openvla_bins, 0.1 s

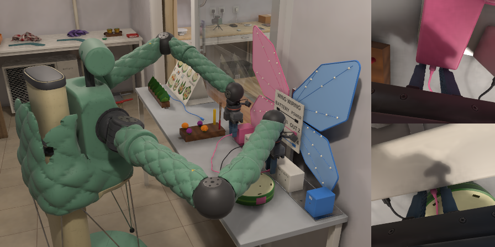R 338 180 1535, 3 91 42, 32 39 -87, 24. L 226 46 1840, 2 91 41, 31 39 -87, 24. Base. Camera 859, -2 -91 -41

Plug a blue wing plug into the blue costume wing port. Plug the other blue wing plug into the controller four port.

126 121 124 128 128 128 57 126 121 124 128 128 128 57 128 128 128
